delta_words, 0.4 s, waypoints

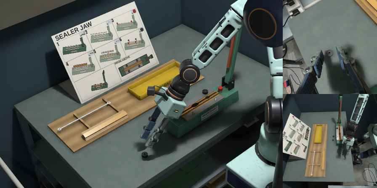R -57 1072 1129, -53 82 -20, -36 0 93, 36. Base. Camera 1151, -5 61 79, 100 8 0

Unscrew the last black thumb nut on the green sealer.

R right 23 up 28 away 29 cw 28 tipright 3 B500500500
